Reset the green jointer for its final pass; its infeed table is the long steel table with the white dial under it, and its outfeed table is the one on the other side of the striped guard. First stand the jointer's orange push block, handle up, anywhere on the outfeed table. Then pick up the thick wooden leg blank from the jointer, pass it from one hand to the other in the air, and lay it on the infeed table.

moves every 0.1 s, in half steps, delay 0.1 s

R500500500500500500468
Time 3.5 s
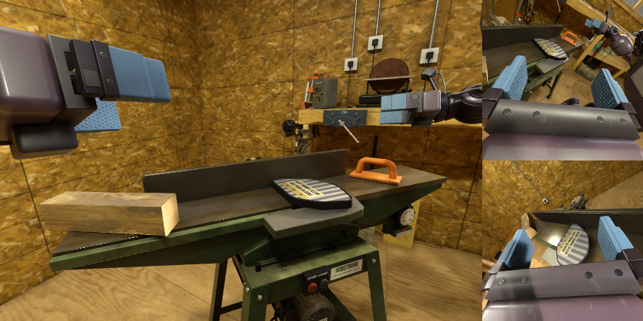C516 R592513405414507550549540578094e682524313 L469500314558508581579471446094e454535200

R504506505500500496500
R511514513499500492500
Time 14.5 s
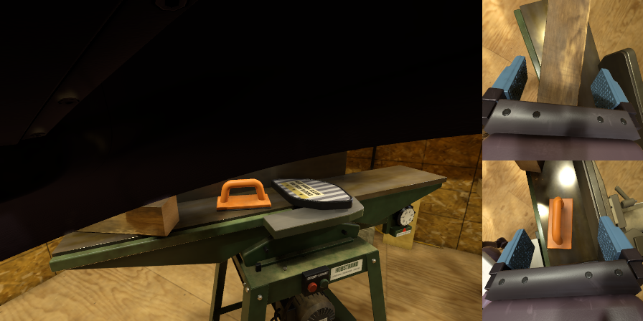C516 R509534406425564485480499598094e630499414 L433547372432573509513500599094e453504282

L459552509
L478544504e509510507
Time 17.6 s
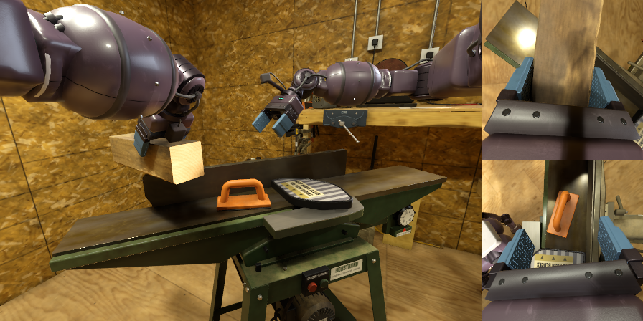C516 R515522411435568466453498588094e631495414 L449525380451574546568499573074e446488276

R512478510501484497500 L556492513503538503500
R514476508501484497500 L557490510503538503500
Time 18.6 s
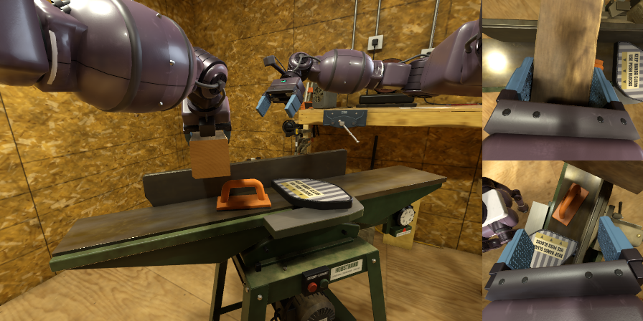C516 R522510416450571450428499570094e627492416 L480523386495573568600499508074e446486276

R512476510502484499500 L557488509504536500500
R512478510500484500500 L556490507504536500500
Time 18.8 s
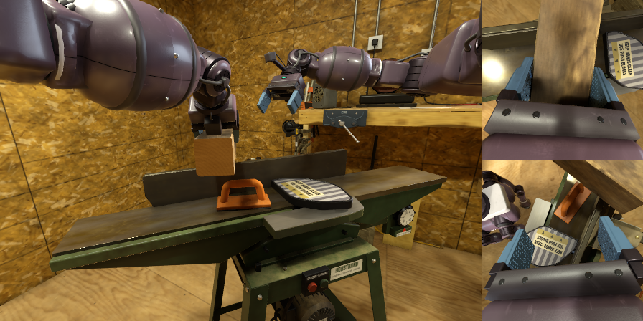C516 R522508417453572449425499567094e626491416 L484522387503573568600499497074e446486277

R512480508499486498500 L556490507504536500500
R511482507501486497500 L556488507504536500500
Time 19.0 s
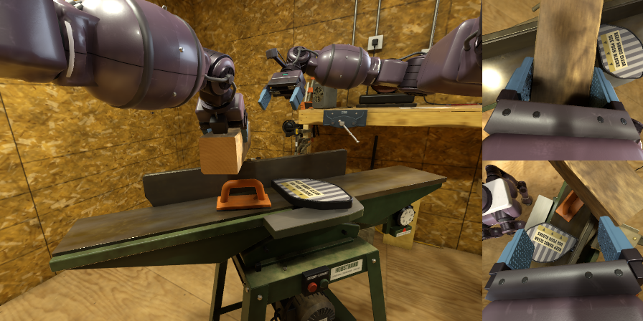C516 R524505418457572445421499561094e625490417 L492522388514573567598499480074e448486279

R511484507501488497500 L556488507504536499500
R508486505501490497500 L556488507504536499500
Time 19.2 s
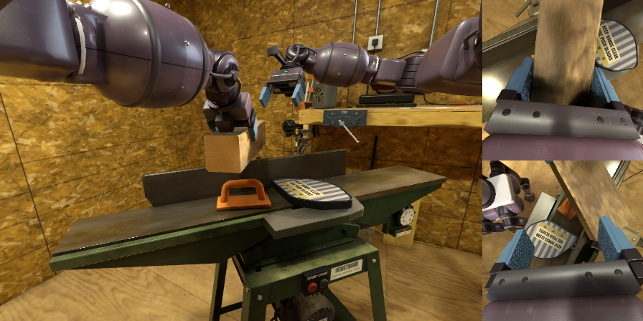C516 R525504419459572444419499558094e624490417 L496521389521573565595500470074e448486280

R506488504502492499500 L550490507504532499500
R505490502502494499500 L540490504504526500500
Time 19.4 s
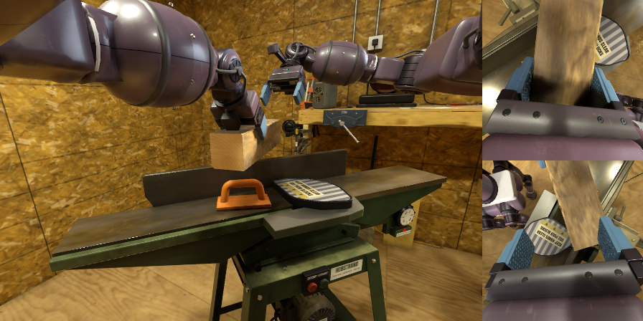C516 R526503420462573443417500555094e623489418 L503521390531573561589499455074e451486284

R505492502500494500500 L529490502504520499500
R503494501 L517492500
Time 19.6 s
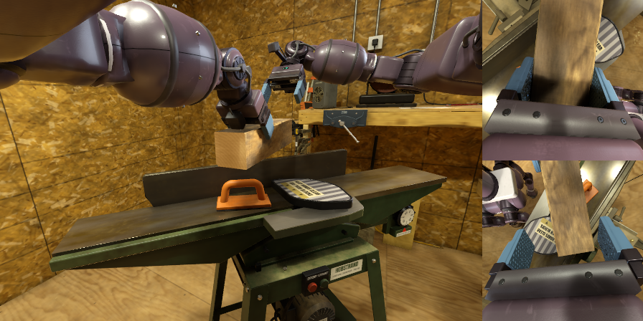C516 R526502420463573443416500554094e623489418 L506520390535573559586500449074e451487285

hold
L499494498504500499500
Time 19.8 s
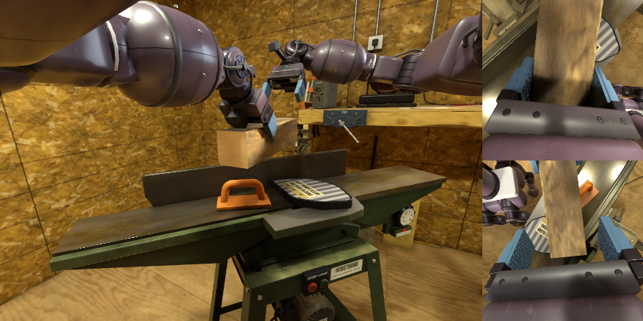C516 R526502420464573442415500553094e622489418 L508520390536573558585499447074e452487286

L499492498506500498500
hold
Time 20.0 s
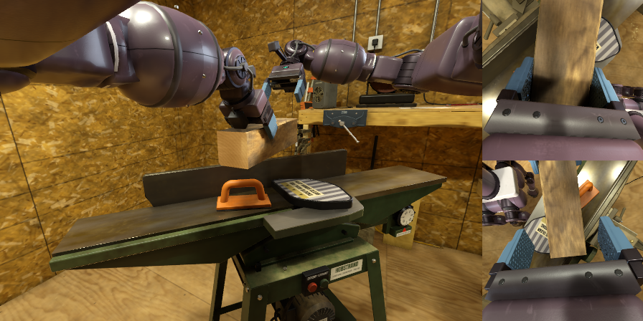C516 R526501420464573442415500553094e622489418 L507520390537573558585500447074e452487285

hold
R493506488
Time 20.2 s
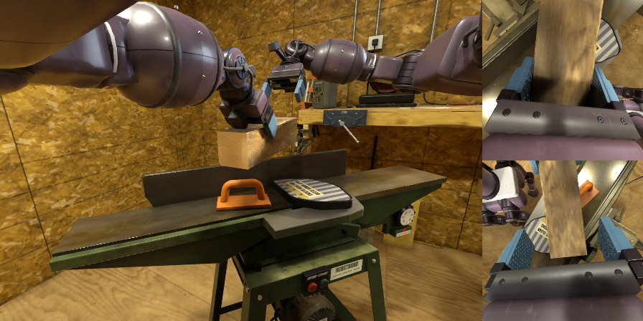C516 R526501420464573442415500553094e622489418 L507520390537572558585500447074e452488285

R486514473501500497500
R474526454 L499494498505500496500
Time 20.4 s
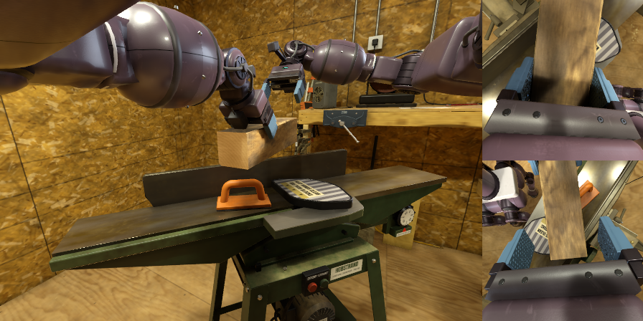C516 R525503418464573442415500553094e622490418 L507520390537572558585500447074e452487285

R466534442
R463546441502500499500 L499494498
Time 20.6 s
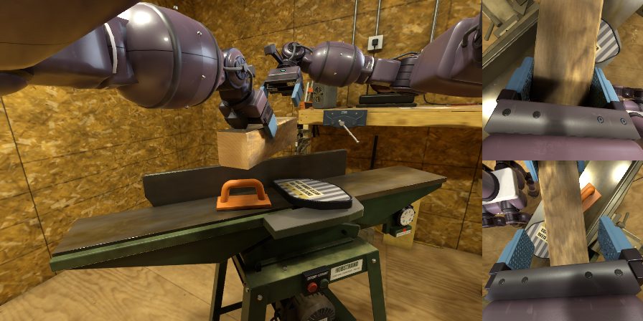C516 R521507412465574443415501553094e620492419 L507520390537572559585499447074e452488285

R468552448
R480550465
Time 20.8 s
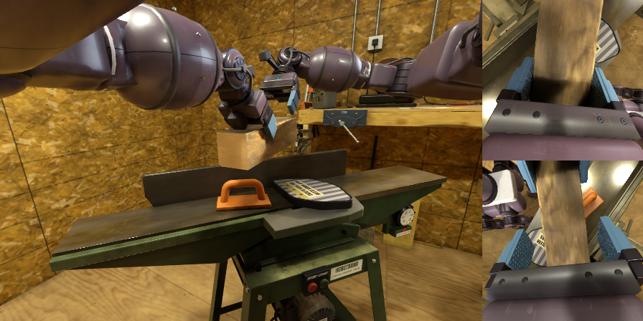C516 R518511408465574443415501553094e619493419 L507520390537572559585500447074e452488285

R490544480
R497534493
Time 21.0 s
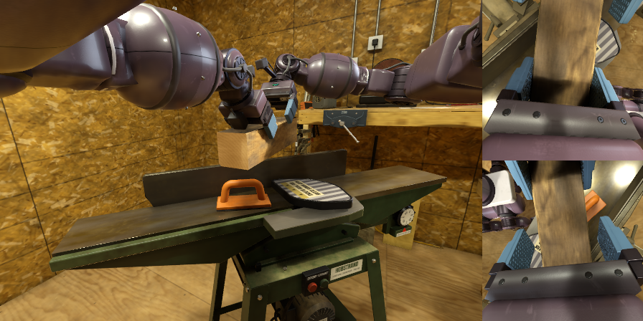C516 R516517405465574443415501553094e617498419 L507520390537572559585500447074e452488285

R498524494500500500460
R499512498500500500460
